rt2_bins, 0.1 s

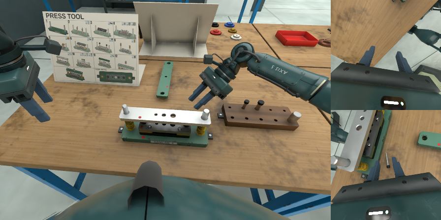R 491 -148 931, -17 65 -74, 97 25 0, 34. L 398 271 1042, 0 0 -100, -96 -28 0, 60. Base. Head -5 48. Camera 108 -7 1325, 67 -6 -74, -9 -100 0

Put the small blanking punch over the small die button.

0 128 128 122 128 128 128 176 128 128 128 128 128 128 116 128 128 128 128 128
